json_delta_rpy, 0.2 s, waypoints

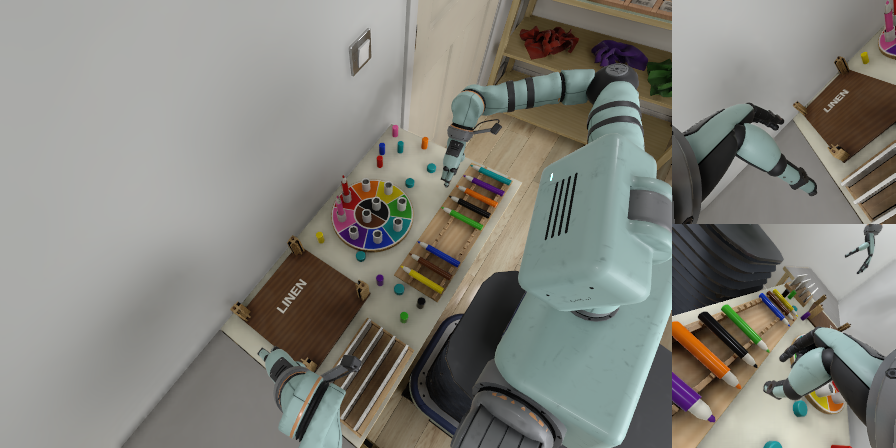R 399 -306 825, -6 4 -100, -7 100 5, 22, tips 12 16 105, 13 63 106, 5 37 62. L 397 328 1006, 0 0 -100, -100 0 0, 81, tips 13 10 103, 18 -89 104, 3 -90 105. Base. Camera 223 294 1684, 37 -32 -87, -80 -59 -12

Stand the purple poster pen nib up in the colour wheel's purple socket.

{"right": {"position": {"x": -30.3, "y": -26.4, "z": -5.1}, "rotation": {"roll": -1.4, "pitch": 9.9, "yaw": -1.6}, "thumb": {"thumb_x": 0.1, "thumb_y": -0.1, "thumb_z": 0.0}, "index": {"index_x": 0.0, "index_y": -0.1, "index_z": 0.0}, "middle": {"middle_x": -0.3, "middle_y": -0.1, "middle_z": -0.5}}, "left": {"position": {"x": 0.0, "y": -0.1, "z": 0.1}}, "base": {"forward": -0.1, "left": 0.0, "turn_left": 0.0}}
